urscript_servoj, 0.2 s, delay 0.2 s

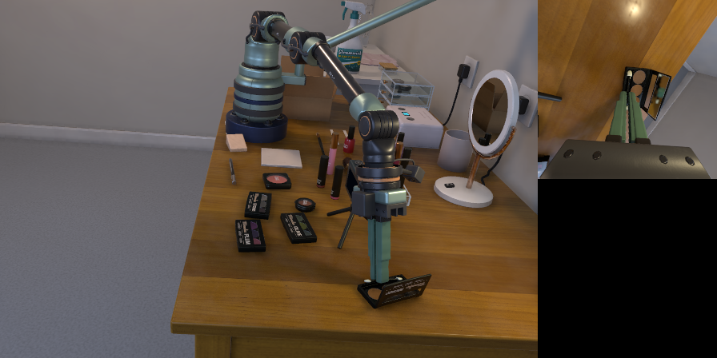R joints -17 85 20 54 82, 649 202 25, 34 11 -94, 84 41 35, 3. Camera 1216 -15 467, -89 5 -45, 1 100 8
servoj([-0.3017, 1.4759, 0.3525, 0.9506, 1.4290])
rq_move(244)

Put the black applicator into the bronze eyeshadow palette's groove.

servoj([-0.3009, 1.4444, 0.4139, 0.9119, 1.4295])
rq_move(225)
